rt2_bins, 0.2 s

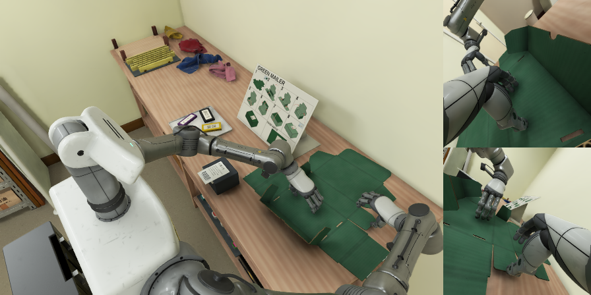R 743 -176 46, 14 47 -87, 24 84 49, 57, tips 12 8 135, 25 81 135, 6 81 135, -11 82 131. L 642 15 17, 18 -1 -98, -2 100 -1, 78, tips 11 -6 133, 26 -105 134, 7 -95 135, -11 -97 131. Base. Camera 47 -455 1016, 37 64 -68, 79 -60 -13

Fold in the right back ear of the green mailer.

0 128 135 144 128 128 128 150 128 131 127 128 128 128 128 128 128 128 128 128 128 128 128 128 128 128 101 128 129 128 128 128 128 128 128 128 128 128 128 128 128 128
